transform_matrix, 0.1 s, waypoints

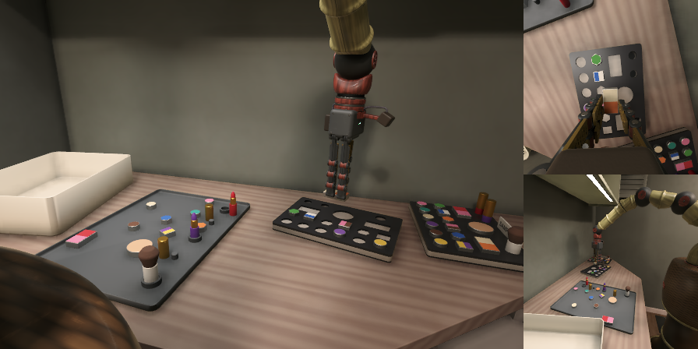R 777 -114 105, 0 1 -100, 98 -22 -1, 30. Base. Camera 80 -189 350, 89 34 -31, 37 -93 2
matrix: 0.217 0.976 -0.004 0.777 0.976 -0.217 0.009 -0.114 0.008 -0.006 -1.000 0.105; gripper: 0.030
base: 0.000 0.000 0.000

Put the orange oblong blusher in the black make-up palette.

matrix: 0.166 0.986 0.003 0.782 0.986 -0.166 -0.002 -0.194 -0.002 0.004 -1.000 0.083; gripper: 0.023
